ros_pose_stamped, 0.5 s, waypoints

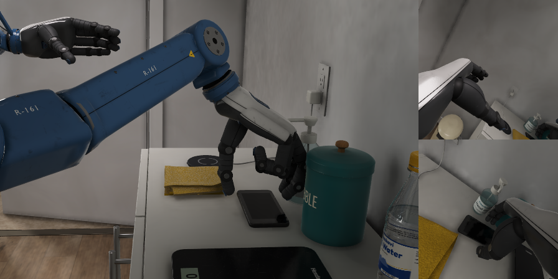R 838 -42 52, -2 1 -100, 100 -3 -2, 85, tips 22 15 177, 33 121 178, 9 121 178, -14 57 92, -30 55 84. L 489 420 252, 80 -54 -25, -59 -74 -30, 136, tips 21 15 175, 30 -148 177, 6 -149 178, -18 -150 173, -40 -147 146. Camera 652 -853 386, 11 95 -29, 99 -10 3
right_pose: {position: {x: 0.8377, y: -0.0416, z: 0.0516}, orientation: {x: -0.717, y: -0.697, z: 0.005, w: 0.010}}
right_gripper: {position: 0.0851}
right_thumb: {thumb_x: 0.0216, thumb_y: 0.0146, thumb_z: 0.1767}
right_index: {index_x: 0.0334, index_y: 0.1210, index_z: 0.1780}
right_middle: {middle_x: 0.0085, middle_y: 0.1211, middle_z: 0.1779}
right_ring: {ring_x: -0.0141, ring_y: 0.0569, ring_z: 0.0923}
right_little: {little_x: -0.0301, little_y: 0.0554, little_z: 0.0836}
left_pose: {position: {x: 0.4888, y: 0.4200, z: 0.2518}, orientation: {x: 0.708, y: -0.347, z: 0.609, w: 0.084}}
left_gripper: {position: 0.1363}
left_thumb: {thumb_x: 0.0213, thumb_y: 0.0154, thumb_z: 0.1753}
left_index: {index_x: 0.0299, index_y: -0.1484, index_z: 0.1770}
left_middle: {middle_x: 0.0057, middle_y: -0.1490, middle_z: 0.1779}
left_ring: {ring_x: -0.0178, ring_y: -0.1499, ring_z: 0.1726}
left_little: {little_x: -0.0399, little_y: -0.1470, little_z: 0.1459}

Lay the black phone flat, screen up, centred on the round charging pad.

right_pose: {position: {x: 0.8488, y: -0.0391, z: 0.0174}, orientation: {x: -0.717, y: -0.697, z: 0.002, w: 0.008}}
right_gripper: {position: 0.0889}
right_thumb: {thumb_x: 0.0216, thumb_y: 0.0116, thumb_z: 0.1767}
right_index: {index_x: 0.0334, index_y: 0.1220, index_z: 0.1780}
right_middle: {middle_x: 0.0085, middle_y: 0.1221, middle_z: 0.1779}
right_ring: {ring_x: -0.0141, ring_y: 0.0569, ring_z: 0.0943}
right_little: {little_x: -0.0302, little_y: 0.0554, little_z: 0.0846}
left_pose: {position: {x: 0.4888, y: 0.4202, z: 0.2517}, orientation: {x: 0.708, y: -0.348, z: 0.609, w: 0.083}}
